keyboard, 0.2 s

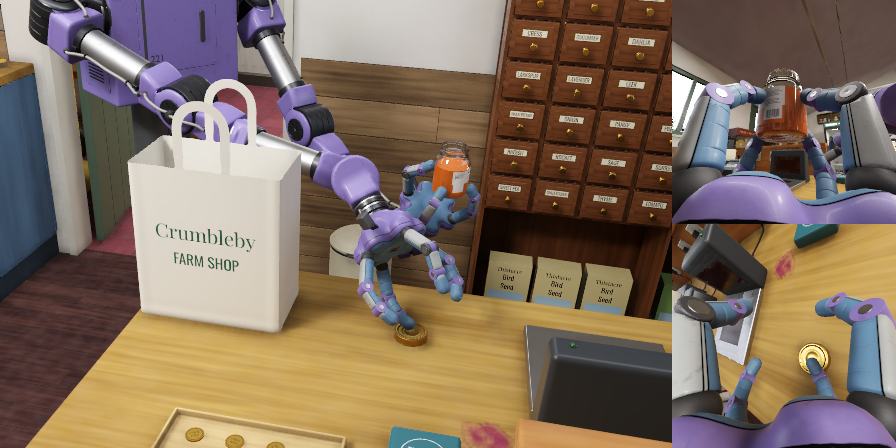R 178 647 1024, 46 55 -69, -29 83 47, 119, tips 0 -69 179, 69 0 179, 0 69 178, -69 0 178. L 256 545 1345, 20 -81 -55, -87 -41 29, 71, tips 0 44 179, 46 -1 178, 1 -47 178, -42 -1 177. Camera 732, 2 44 90, 100 -4 0

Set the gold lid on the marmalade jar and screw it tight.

R> z3 middle 0 1 1 L> x15
